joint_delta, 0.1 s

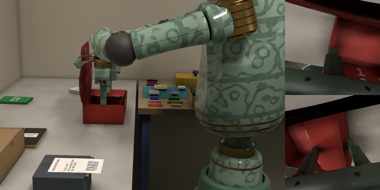R joints 70 47 -76 95 113 -85 62, 489 -182 865, -3 37 -93, 9 -92 -38, 62. L joints 81 13 -87 89 108 -108 115, 469 16 882, 0 0 -100, 10 -100 0, 0. Torso joints 313. Base. Camera 205 1373 1260, 9 -96 -25, -99 -10 2

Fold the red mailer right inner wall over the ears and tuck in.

R501497499496501497500499 L492499499494491505493500 B500500500
